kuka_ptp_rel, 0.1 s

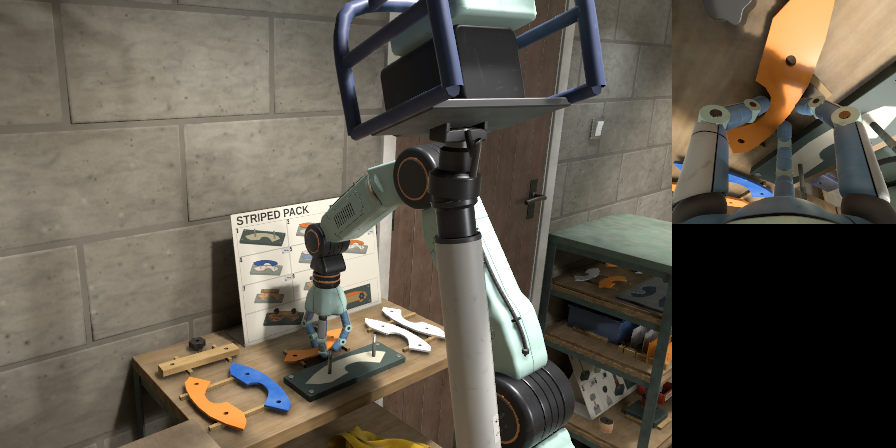R joints 10 15 103 3 52 165, 447 -82 868, -1 0 -100, -100 -6 1, 30, tips 0 -27 147, 20 12 146, -16 10 147. Torso joints 140. Base. Camera -340 767 1480, 64 -72 -27, -74 -67 2

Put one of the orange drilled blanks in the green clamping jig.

PTP_REL {A1 0.01, A2 -0.12, A3 -0.09, A4 -0.01, A5 0.21, A6 0.01}
GRIP(0.0)
SET_thumb({thumb_x 0.0, thumb_y 3.1, thumb_z -1.2})
SET_index({index_x -4.0, index_y -1.9, index_z -1.7})
SET_middle({middle_x 3.9, middle_y -2.7, middle_z -2.1})
